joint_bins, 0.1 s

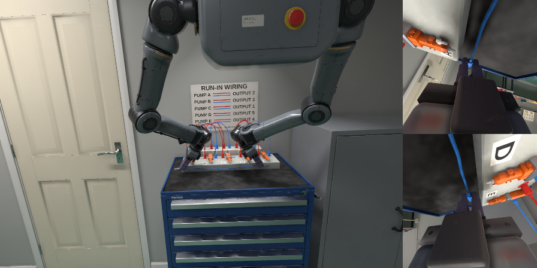R joints 22 8 -71 68 32 -97 -56, 405 -121 48, 10 -55 -83, 99 -3 14, 13. L joints 13 27 -53 82 10 -91 -46, 407 288 47, 8 56 -83, -99 -6 -14, 13. Torso joints 780. Base. Camera -602 157 463, 97 2 -23, 1 -100 -5

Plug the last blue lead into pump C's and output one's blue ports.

130 138 118 145 140 134 142 0 126 135 124 139 140 133 143 1 128 128 128 128
